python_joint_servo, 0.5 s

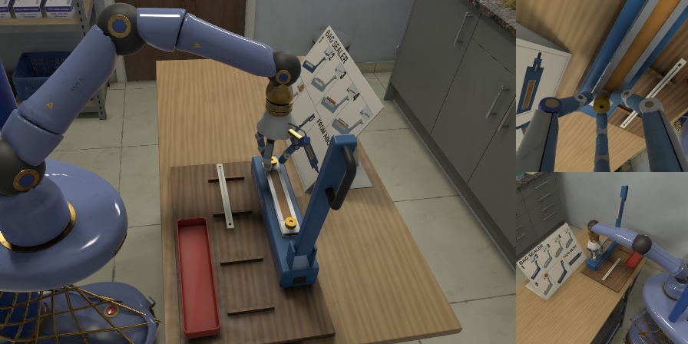R joints -59 47 -48 75 35 73 167, 527 288 108, 0 -1 -100, -92 -39 0, 31, tips 0 -23 146, 20 12 146, -21 12 146. Torso joints 457. Base. Camera 619 -518 818, -11 72 -68, 97 21 7
arm.servo_j([-1.035, 0.825, -0.843, 1.312, 0.607, 1.268, 2.917])
arm.gripper.move(0.031)
arm.move_thumb(0.000, -0.023, 0.146)
arm.move_index(0.020, 0.012, 0.146)
arm.move_middle(-0.021, 0.012, 0.146)
torso.move(0.457)
base.move(0.000, 0.000, 0.000)

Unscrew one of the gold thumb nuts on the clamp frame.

arm.servo_j([-1.027, 0.822, -0.832, 1.307, 0.601, 1.271, 2.880])
arm.gripper.move(0.022)
arm.move_thumb(0.000, -0.018, 0.146)
arm.move_index(0.016, 0.009, 0.146)
arm.move_middle(-0.017, 0.010, 0.146)
